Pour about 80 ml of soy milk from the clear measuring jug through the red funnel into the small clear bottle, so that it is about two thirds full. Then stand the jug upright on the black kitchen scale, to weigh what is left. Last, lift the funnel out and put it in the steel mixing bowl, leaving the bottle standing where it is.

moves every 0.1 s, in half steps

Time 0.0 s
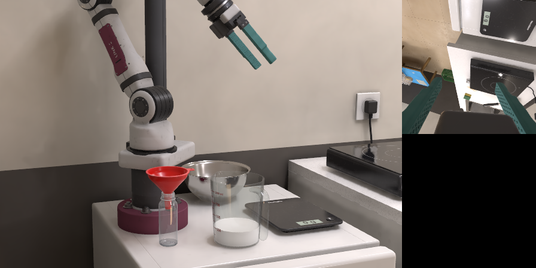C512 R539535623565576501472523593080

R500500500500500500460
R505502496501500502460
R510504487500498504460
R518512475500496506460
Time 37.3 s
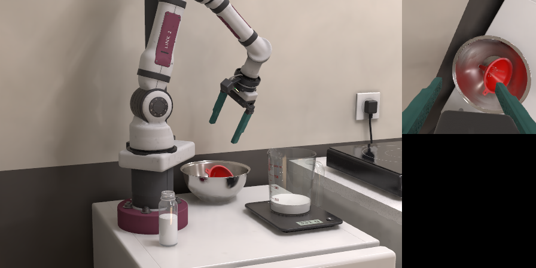C512 R517587691466588533563547438080

done
